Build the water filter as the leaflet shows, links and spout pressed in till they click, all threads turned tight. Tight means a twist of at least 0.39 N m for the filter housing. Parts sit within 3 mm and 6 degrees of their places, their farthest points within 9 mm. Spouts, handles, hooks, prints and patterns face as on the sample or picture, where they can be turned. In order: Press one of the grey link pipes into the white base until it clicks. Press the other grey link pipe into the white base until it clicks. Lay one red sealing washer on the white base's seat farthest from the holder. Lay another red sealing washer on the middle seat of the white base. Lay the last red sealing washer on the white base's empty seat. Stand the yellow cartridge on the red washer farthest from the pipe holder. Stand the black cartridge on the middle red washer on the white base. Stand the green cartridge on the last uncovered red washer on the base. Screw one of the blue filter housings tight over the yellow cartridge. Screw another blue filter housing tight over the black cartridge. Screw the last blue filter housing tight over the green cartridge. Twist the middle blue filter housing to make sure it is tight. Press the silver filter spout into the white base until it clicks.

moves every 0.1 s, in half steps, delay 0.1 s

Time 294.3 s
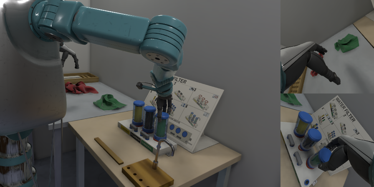C516 R531586466501600500544499590053t514511624i522578625m505579626e515505379 L402558560500600500445500416096t515512623i521394624m504394625e314511542

Rt501498500
Ri499504500
Rt501501500
R497502500
R496502501t500501500
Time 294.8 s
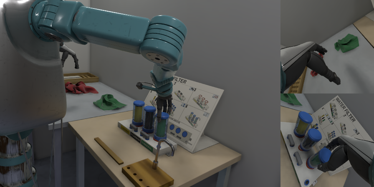C516 R531586466501600500544499590061t515508624i521585625m504584626e515505379 L401558560500600500445500416096t515512623i521394624m504394625e314511542

hold
hold
hold
R499478498t500499500i500501500m500501500
R497456500
R495448506
